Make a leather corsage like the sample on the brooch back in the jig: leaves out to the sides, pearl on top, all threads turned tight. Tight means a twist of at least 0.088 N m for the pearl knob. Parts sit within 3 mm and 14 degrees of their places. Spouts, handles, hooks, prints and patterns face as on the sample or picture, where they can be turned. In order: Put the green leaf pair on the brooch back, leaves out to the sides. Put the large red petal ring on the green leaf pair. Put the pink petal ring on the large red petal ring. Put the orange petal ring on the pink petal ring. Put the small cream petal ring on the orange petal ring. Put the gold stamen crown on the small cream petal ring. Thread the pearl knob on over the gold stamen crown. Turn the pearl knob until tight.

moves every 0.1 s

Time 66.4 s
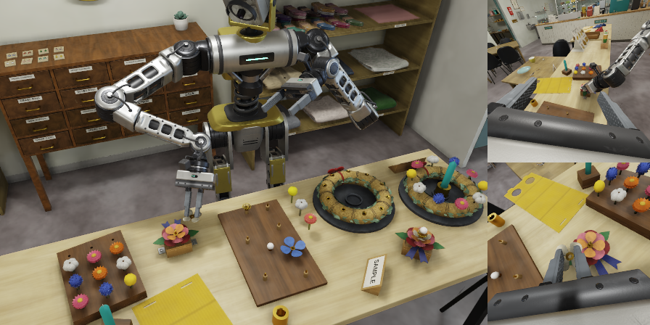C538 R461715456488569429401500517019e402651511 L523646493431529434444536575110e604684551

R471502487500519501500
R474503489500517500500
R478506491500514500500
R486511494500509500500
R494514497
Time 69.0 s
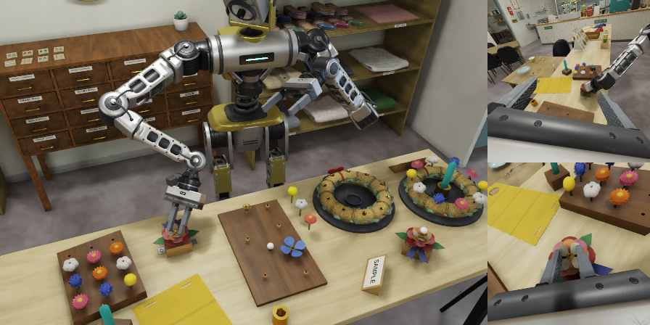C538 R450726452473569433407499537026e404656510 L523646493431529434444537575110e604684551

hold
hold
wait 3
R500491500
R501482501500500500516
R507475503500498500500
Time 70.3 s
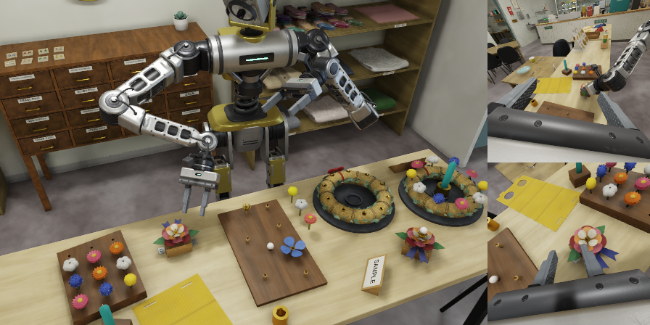C538 R466715461485569429402499520042e406654508 L523646493431529434444536575110e604684551

R547502527500485500500e523510485
R546505527500486500500
R546508527501487500500
R545511527501488500500
R542515525500489500500
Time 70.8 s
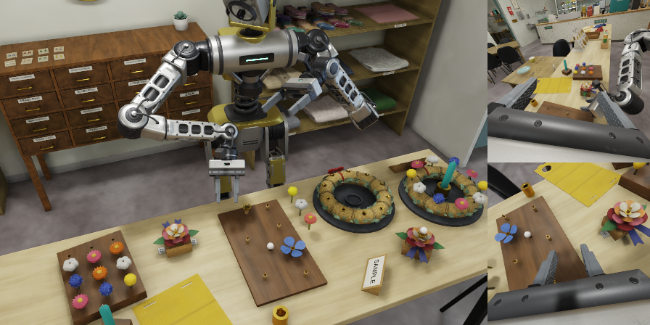C538 R490718476503569428400499495042e421661500 L523646493431529434444536575110e604684550

R537517522500490499500
R528514516500493499500
R518509510501495500500
R509505505
R503502502500499500500
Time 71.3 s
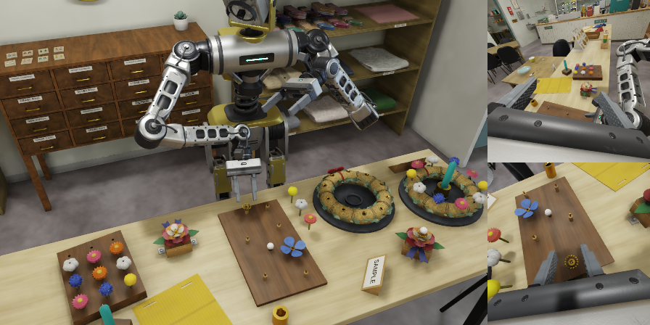C538 R504724484511570429401499483042e432668498 L523646493431529434444536575110e604684550

hold
hold
R500506501
R500512503
R500512503
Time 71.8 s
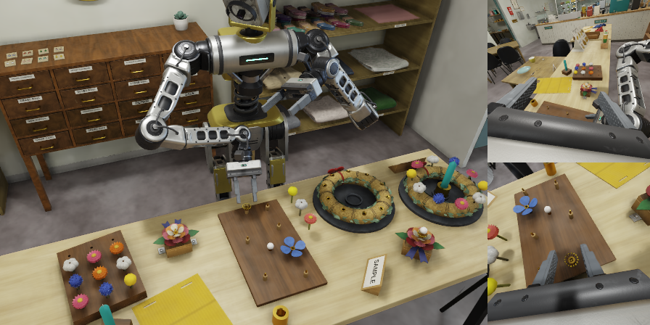C538 R504727484512569429401499483042e432669499 L523646493431529434444536575110e604684550

R500509502
R500509500
R500509500
R500508500
R500507500
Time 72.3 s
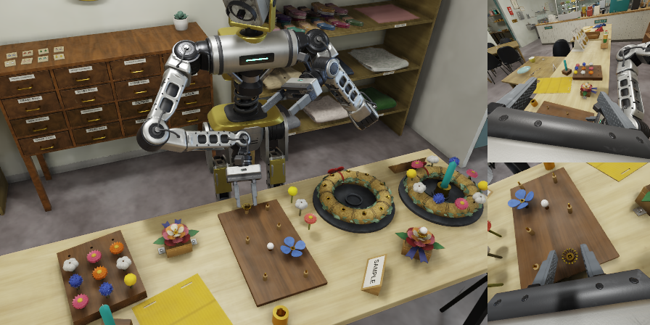C538 R504732485512569429401499483042e433672500 L523646493431529434444536575110e604684550

R500505500
hold
hold
R500499500500500500483
hold
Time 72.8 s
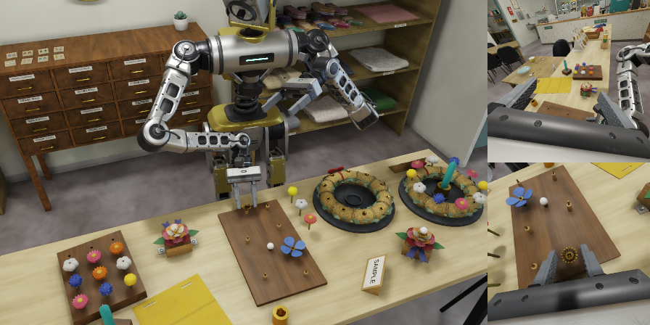C538 R504733485512569429401499483037e433672500 L523646493431529434444536575110e604684550

R500500500
hold
hold
R500500500500500500496
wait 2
R500491500
R500481499
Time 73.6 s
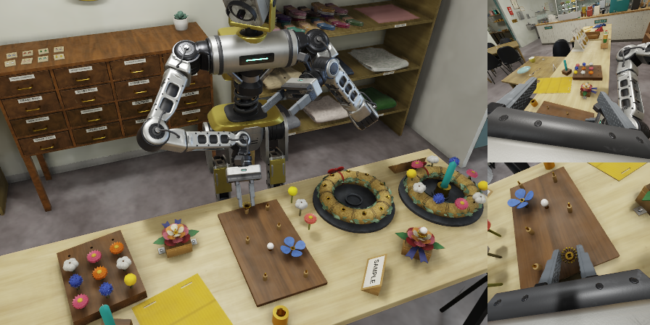C538 R504730485512569429401500483028e433672500 L523646493431529434444536575110e604684550

R496474497
R490472494e488480496
R479474487
R468479480
R461485476
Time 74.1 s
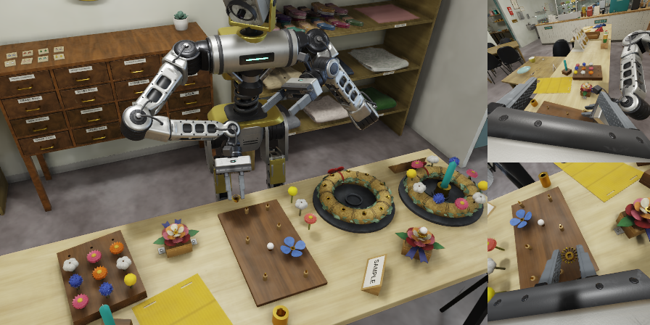C538 R493718478512569429401499483028e422661500 L523646493431529434444536575110e604684551

R458489474
R456493473
R456496473
R456498473
R456499473
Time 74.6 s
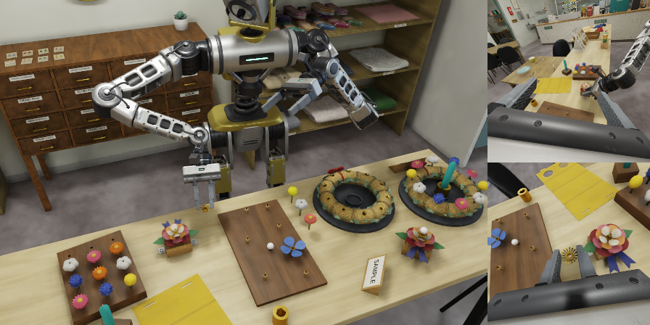C538 R470715464512569429401500483028e399650513 L523646493431529434444536575110e604684551

R456500473500500501500
R458500473
R464503478
R473506484
R485511491
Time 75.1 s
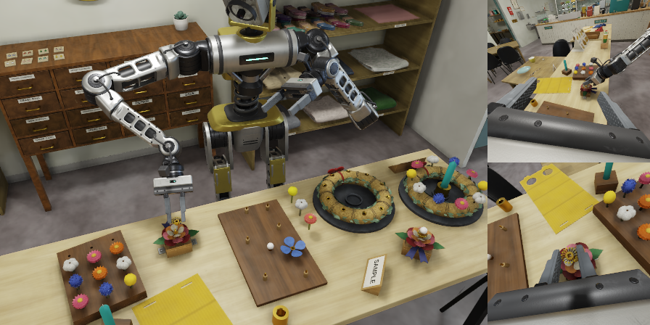C538 R451717452511569429401499483028e390645524 L523646493431529434444536575110e604684551

R494514496
R499510499
R500503500
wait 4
R499501501
R499503501
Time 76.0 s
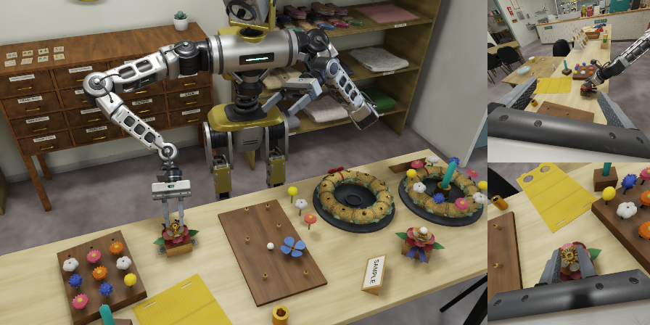C538 R451720452511569429401499483028e391646524 L523646493431529434444536575110e604684551

R499504500
R500505500
R500506500
R500506500
R500505500
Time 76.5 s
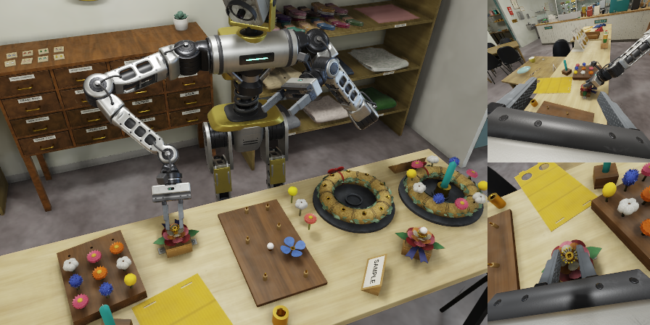C538 R450723452511569429401499483028e391647523 L523646493431529434444536575110e604684551

R501505500
R501505500
R500503500
R499501500500500500510
hold
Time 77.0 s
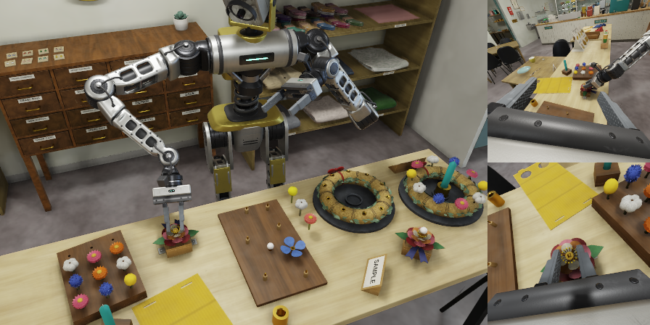C538 R451725452511569429401499483038e392648522 L523646493431529434444536575110e604684551

hold
R500500500
hold
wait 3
R500491500
R501481500500501500493
